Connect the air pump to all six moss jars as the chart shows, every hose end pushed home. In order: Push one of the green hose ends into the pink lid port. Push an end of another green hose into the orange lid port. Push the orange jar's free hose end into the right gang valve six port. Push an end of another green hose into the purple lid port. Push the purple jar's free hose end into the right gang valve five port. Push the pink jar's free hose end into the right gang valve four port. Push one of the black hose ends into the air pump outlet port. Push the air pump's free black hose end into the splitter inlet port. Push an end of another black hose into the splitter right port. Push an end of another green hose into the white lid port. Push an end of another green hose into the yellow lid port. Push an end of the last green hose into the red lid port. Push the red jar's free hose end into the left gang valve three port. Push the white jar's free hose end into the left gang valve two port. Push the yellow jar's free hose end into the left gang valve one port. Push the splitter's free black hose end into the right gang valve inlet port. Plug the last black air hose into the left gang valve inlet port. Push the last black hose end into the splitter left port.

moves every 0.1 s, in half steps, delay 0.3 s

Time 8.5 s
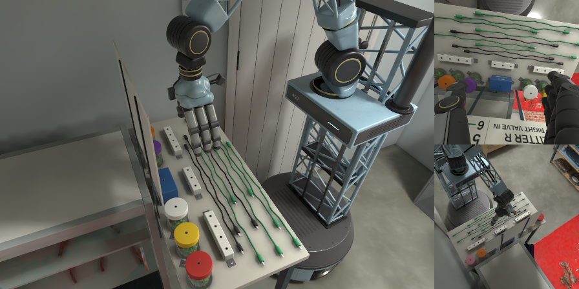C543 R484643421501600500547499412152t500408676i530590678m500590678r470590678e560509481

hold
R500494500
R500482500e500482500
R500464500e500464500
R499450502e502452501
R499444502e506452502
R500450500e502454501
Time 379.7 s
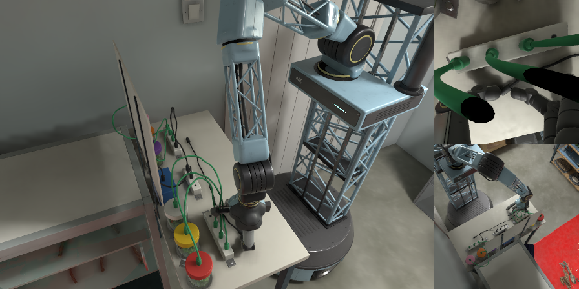C543 R523707372499600505489495599016t500477658i530610669m500517660r470610668e516544436

R528468528t500508496i500494503m500487493r500496502
R538494538i500495502
R530520529i500495502r500499500
R518530516r500498501
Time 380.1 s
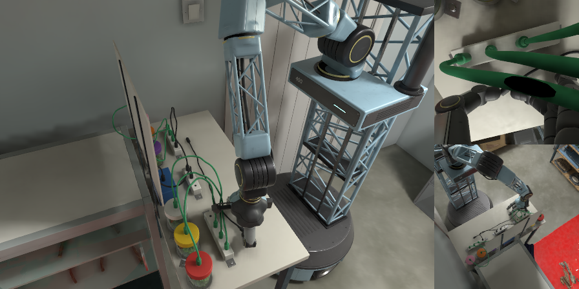C543 R524703374499600505489495599016t500477658i530600674m500517660r470601674e517540439

R508524507
Rr500497501
Rm500485492r500498500
Rt500510495m500483490
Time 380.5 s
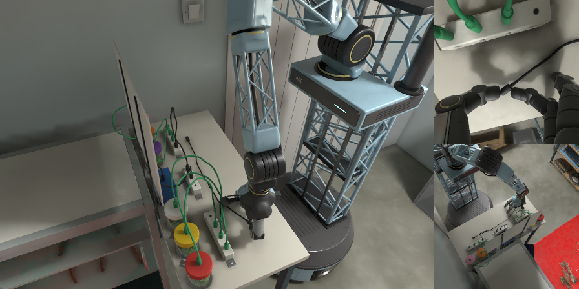C543 R530705379499600505488495599016t500477658i530595676m500517660r470598675e520538437

Rt500508496m500486492r500498501
Rt500503499m500495498r500499501
R500498500498500499500t500499500m500501500
Rr500500501
R499494502498502499500t500498500m500501500r500500501
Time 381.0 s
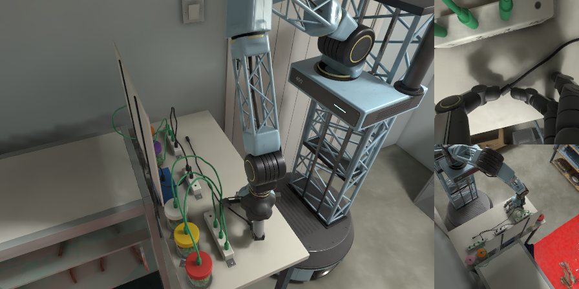C543 R531706380499600505488495599016t500477658i530595676m500517660r470597675e519539437

R503482503499512497500t500498500m500501500r500499500
R507468504499524497500t500496500i500504498m500504500r500503498
R510464508499536496500t500498500i500515492m500505500r500513492
R512468508499546496500t500499500i500520489r500517490
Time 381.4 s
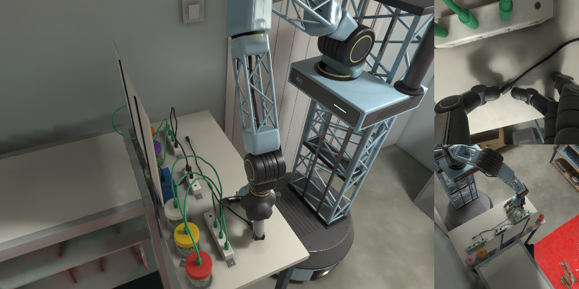C543 R531706380499600505489495599018t500476658i530595676m500518660r470597676e519539437

R508476507500552494500t500501500i500519488r500518489
R504482506499556491500i500514490r500515489e505482516
R498484506497558491500i500510492r500511491e499486523
R495486503495558490500i500507494r500507494e492490529
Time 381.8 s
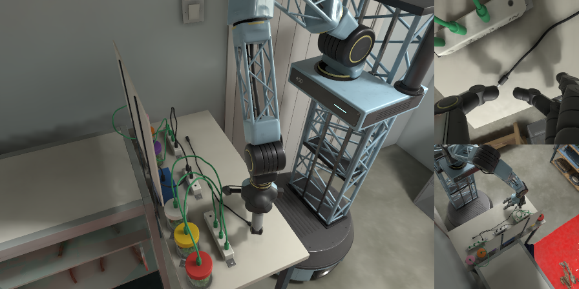C543 R533699381503600504513496599025t500474658i530607670m500522661r470607670e521533441

R491490501493556489500e487496534
R488496498491552489500e485498531
R488504498492544491500i500501499
R490516499492536493500
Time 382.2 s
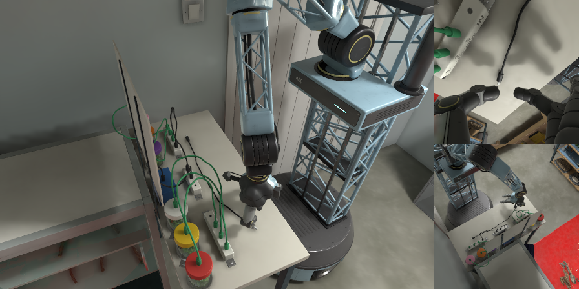C543 R533695382510600499551496586025t500475658i530622659m500523661r470623659e522530445

R492526497494528494500
R494530498495522496500
R496520499496512499500
hold
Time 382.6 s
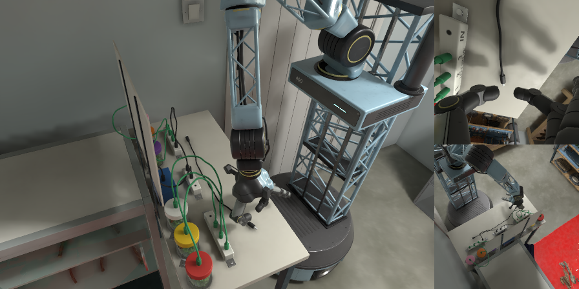C543 R531696381514598490576495564025t500475658i530624657m500523661r470624657e519530449

hold
hold
R498514499501492498500
R499528497501484498500
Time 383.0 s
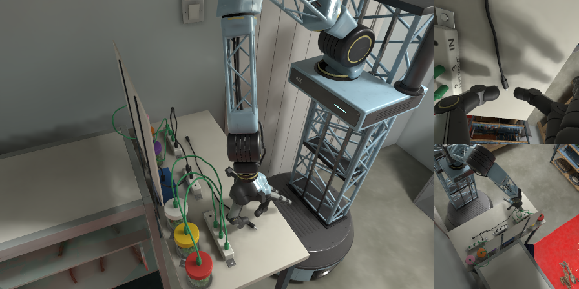C543 R530700380515598486583495556025t500475658i530624657m500523661r470624657e518532449

R498534499499484497500
R501526498498488499500
R500516500
R500510500
